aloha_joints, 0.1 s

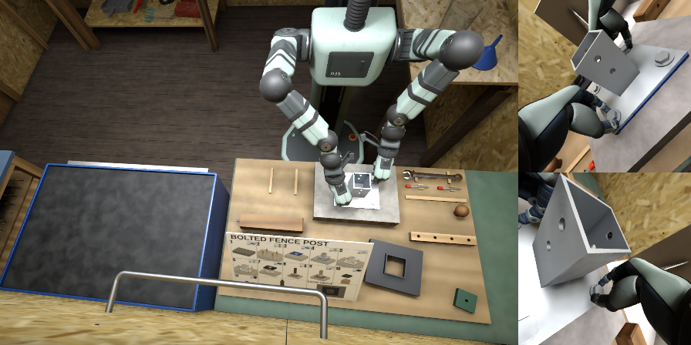R joints 117 8 46 95 28 7 -32, 552 7 93, 0 -1 -100, 87 50 -1, 7, tips 11 25 104, 13 53 105, 6 37 54, -8 34 49. L joints 138 4 23 129 24 25 8, 457 128 92, -1 0 -100, -100 5 1, 6, tips 14 -26 104, 14 -54 105, 6 -36 55, -8 -33 50. Torso joints 708. Base. Camera 889 -161 1136, -38 -12 -92, -10 99 -9
[2.403, 0.076, 0.401, 2.248, 0.417, 0.435, 0.147, 0.08, 0.014, -0.026, 0.104, 0.014, -0.054, 0.105, 0.006, -0.036, 0.055, -0.008, -0.033, 0.050, 2.047, 0.132, 0.797, 1.651, 0.492, 0.129, -0.553, 0.09, 0.011, 0.025, 0.104, 0.013, 0.053, 0.105, 0.006, 0.037, 0.054, -0.008, 0.034, 0.049, 0.708, 0.000, 0.000, 0.000]

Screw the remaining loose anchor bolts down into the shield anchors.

[2.347, -0.036, 0.574, 2.182, 0.802, 0.268, 0.724, 0.10, 0.013, -0.025, 0.105, 0.014, -0.055, 0.105, 0.006, -0.036, 0.055, -0.008, -0.033, 0.050, 2.020, 0.194, 0.731, 1.560, 0.242, -0.135, -0.989, 0.11, 0.011, 0.024, 0.104, 0.013, 0.055, 0.105, 0.006, 0.037, 0.054, -0.008, 0.034, 0.049, 0.708, 0.000, 0.000, 0.000]
